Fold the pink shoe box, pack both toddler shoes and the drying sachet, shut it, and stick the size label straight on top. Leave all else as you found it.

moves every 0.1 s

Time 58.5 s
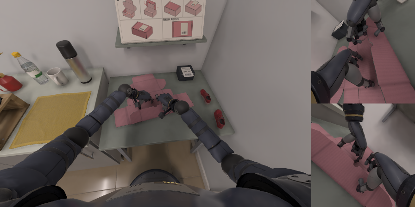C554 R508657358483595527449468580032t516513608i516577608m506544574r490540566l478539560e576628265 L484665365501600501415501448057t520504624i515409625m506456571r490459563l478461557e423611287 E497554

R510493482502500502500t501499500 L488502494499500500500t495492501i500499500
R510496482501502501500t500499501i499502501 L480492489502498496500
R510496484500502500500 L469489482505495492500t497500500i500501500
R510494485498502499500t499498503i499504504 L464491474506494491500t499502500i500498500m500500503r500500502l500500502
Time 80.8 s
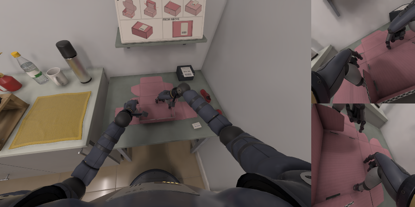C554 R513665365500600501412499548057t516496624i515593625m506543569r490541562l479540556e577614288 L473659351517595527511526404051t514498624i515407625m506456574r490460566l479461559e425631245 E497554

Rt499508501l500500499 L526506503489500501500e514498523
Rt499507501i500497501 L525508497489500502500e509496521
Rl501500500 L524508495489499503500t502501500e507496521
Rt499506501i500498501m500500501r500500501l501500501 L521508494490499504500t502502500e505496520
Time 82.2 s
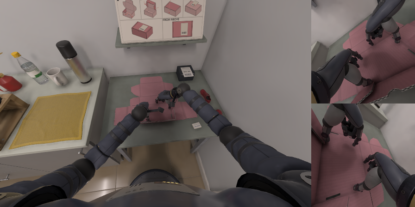C554 R513665365500600501412499548057t516496624i515593625m506544571r490540563l479540557e576614288 L488663346510599505510504401051t515497625i515407625m506456574r490460566l479461559e430628262 E497554

L495495533500516501500t500481500i501521500m500500497r500500497l500500497
L492494533501518501500t501469498i502530496m500500497
Rt500507501 L489496529502518500500t502467494i503530490m500500497r500500497l501500497
Ri501497500 L487497524503518499500i503519491m500500497r500500497l501499498
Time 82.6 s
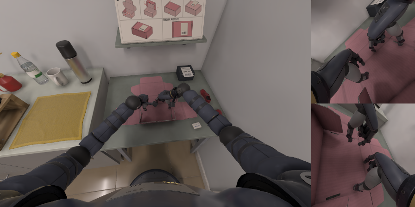C554 R513665364499600501412499548057t516496624i514593625m506544571r490540564l478540558e576614288 L484660359509599504482506402005t516469623i517441621m506456570r491460563l479461556e424622272 E497554

R505511498m500500499r500500499l501500499 L484499521503518499500t499527501i498473498m500500504r500500503l500500503
R507493499 L479502519503517500500t499530498i498475490
R512482506500500502500t500515501i501485501 L475504516503517501500t499518488i498481491
R521482515502500504500t500526499i501474499m500500498r500501498l500500499 L472504512504518501500t500500484
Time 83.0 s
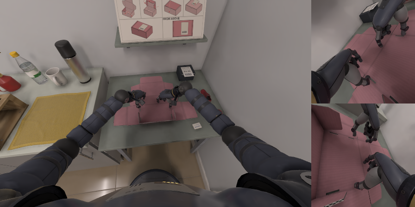C555 R516662364499600500412499548046t516505625i515588625m506544571r490540563l479540557e579613286 L476660365510599506457509410032t516487618i516423610m506456574r491460565l479461559e414615275 E497554

R530494521503500505500t502537494i503465494m500500497r500500497l500500498 L470505510504518501500t500494494i500503498
R528503521503501504500t500492497i500505491m500500504r500500504l500499503 L475506508503514500500t499505502i500500499
R514504512t500486492i499512484 L488503505t500501499
Rt500487485 L498502502500501500500t500494496i501505499m500500498r499500499l500500499
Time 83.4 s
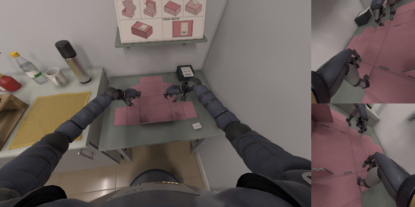C555 R526661372494600503413493548027t516516621i516575615m506543573r490540565l479539559e582611288 L466662369511599508440513421032t516486612i516422609m506456574r491460566l479461559e407609278 E497554

R500500500500500500500t501507492i500501502m500501500r499500500l500501500 Lt501485494i502512497m500500497r500500497l500500497
R500499499t499496498i500503500m499500500 Lt500502499i500499499m500500499r500500499l501500500
Rt498500495i500499496m500500501r500499500l500500501 L500500499t500506499m500500502r500500502l500500502
Rt498498495i500500494r500500501l500500501 Lr500500502l500500502
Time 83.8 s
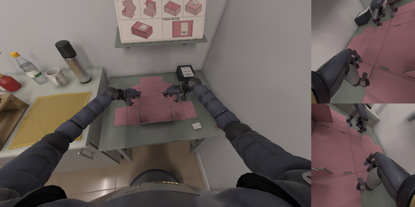C555 R526661372494600504413493548030t516515612i516577610m506544574r490540565l479539559e581611289 L466662369511599508440513421026t516482608i516425607m506456573r490460565l479461559e407609278 E497554

R500500500t500500496 L500500500t500502499
Rt501499499 L500500500
R506502504501500501500 L495500501501503500500
R514505510501500502500 L489502502501506501500
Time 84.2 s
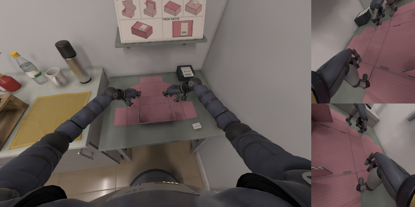C555 R527661373494600504413492548029t516516607i516577608m506544575r490540566l478539560e582611289 L465662370511599508439513422029t516484607i516422607m506456574r490460566l479461559e407609278 E497554

R524507518501500503500 L481505506501510501500
R532509525502500505500 L474506509502515501500
R525507521502500504500 L479504508502512501500
R510504508 L491502503
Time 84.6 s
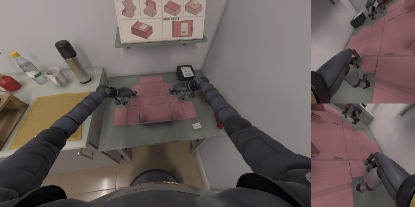C555 R538664381488599506413486548029t516516607i516577608m506544575r490540566l478539560e580607293 L456664372510599509426514434029t516484607i516422607m506456574r490460566l479461559e406606281 E497554

L499500500501501500500
hold
hold
hold
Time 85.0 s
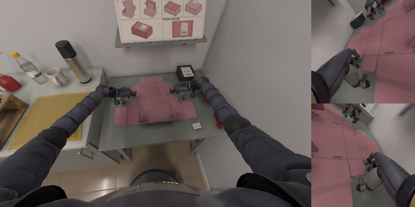C555 R538664382488599507413486548029t516516607i516577608m506544575r490540566l478539560e580607294 L456664373511599510425514435029t516484607i516422607m506456574r490460566l479461559e406606281 E497554

hold
L499500499
R501498498 L499499497
R501498497 L499498497
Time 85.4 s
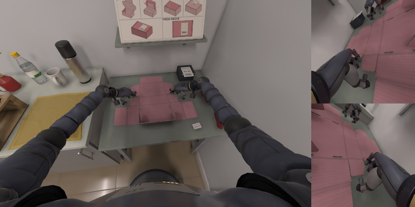C555 R538664381488599506413486548029t516516607i516577608m506544575r490540566l478539560e580607293 L456664372511599509425514435029t516484607i516422607m506456574r490460566l479461559e405606281 E497554

R500499498
hold
hold
R498506500499500499500 L502506500498500501500
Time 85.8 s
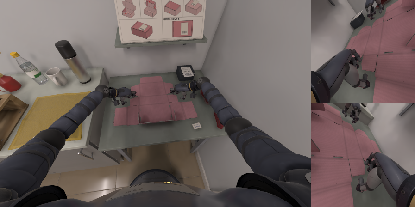C555 R538664381488599506413487548029t516516607i516577608m506544575r490540566l478539560e581607293 L455664372510599509425514435029t516484607i516422607m506456574r490460566l479461559e405606280 E497554

R497511500499500497500 L503511501497500503500
R496512500498500496500 L503513501497500504500
R496511501498500496500 L504512501498500503500
R494507500 L505507501499500502500
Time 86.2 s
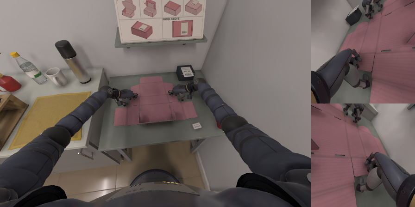C555 R536669381493600504413492548029t516516607i516577608m506544575r490540566l478539560e577607294 L457669372506600505425508434029t516484607i516422607m506456574r490460566l479461559e409606283 E497554

R493503499500500499500 L506503501
R493501499 L508501500
R492500499 L508501500
hold
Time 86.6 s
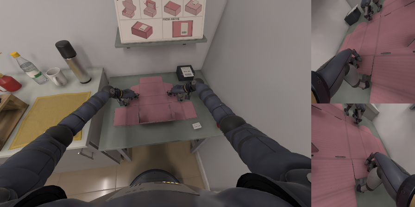C555 R534669381494600504413493548031t514514608i516577608m506544575r490540566l478539560e576607295 L459669373505600505425507434031t514485607i516422607m506456574r490460566l479461559e410606284 E497554

Rt501502499
R496501500 L504501501
Lt503498499
Rt503503499
R496500500t504503498 L504500500t504498499
R496499500 Lt504498499
Rt504503498 L504499501
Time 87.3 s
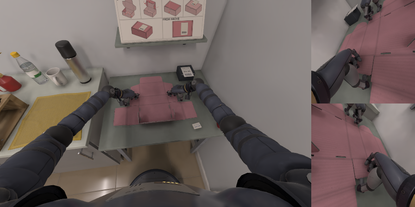C555 R535669381495600504413494548030t514515607i516577608m506544575r490540566l478539560e576607295 L459669373504600505425507435031t514485607i516422607m506456574r490460566l479461559e410606284 E497554

R495497500500500502500t504503498 L504497500t504497499
R495495500501500503500 L504496500501500498500t504497499
R495494499t505502498 L505495500502500497500
R495494499501500502500 L505494500502499497500
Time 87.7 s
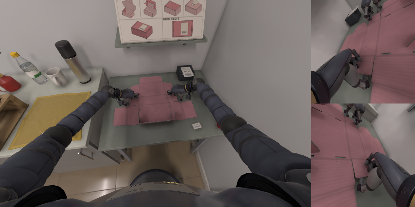C555 R535668381493600504413491548029t515516607i516577608m506544575r490540566l478539560e577607294 L459669373506600506424508435031t515485608i516422607m506456574r490460566l479461559e410606283 E497554

R494494499501501504500 L506492500502499496500t505496498
R494493499502501505500 L506492500502500496500
L506495500502500497500t505496497
Rt505502498
